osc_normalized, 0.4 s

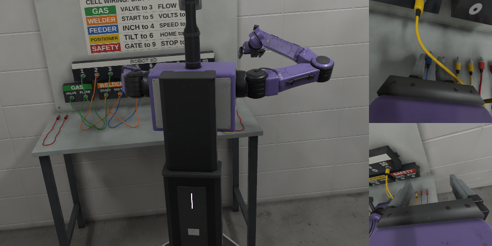R 556 -224 1108, 79 18 -59, 23 -97 0, 94. L 543 62 850, 69 15 -71, 21 -98 0, 29. Base. Camera -1446 -211 1628, 90 16 -41, 15 -99 -6

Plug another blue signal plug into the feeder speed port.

[0.000, 0.000, 0.000, 0.000, 0.000, 0.000, -1.00, 0.068, 0.018, -0.142, -0.011, 0.001, -0.019, 0.36, 0.000, 0.000, 0.000]
